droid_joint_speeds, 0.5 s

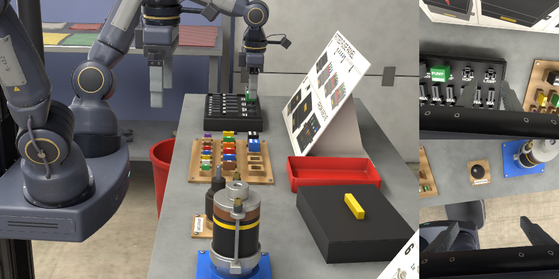R joints -8 -8 -6 88 -21 99 -1, 325 -329 291, 0 0 -100, 0 -100 0, 110. L joints 5 24 1 85 -21 70 6, 492 303 109, 0 0 -100, 5 -100 0, 42. Torso joints 451. Base. Camera 477 -1353 596, -6 93 -36, 100 7 2

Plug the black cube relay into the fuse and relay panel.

[0.00, 0.00, 0.00, 0.00, 0.00, 0.00, 0.00, 0.00, -0.37, 0.15, 0.14, 0.07, -0.07, -0.02, 0.57, 0.62, 0.001, 0.000, 0.000, 0.000]
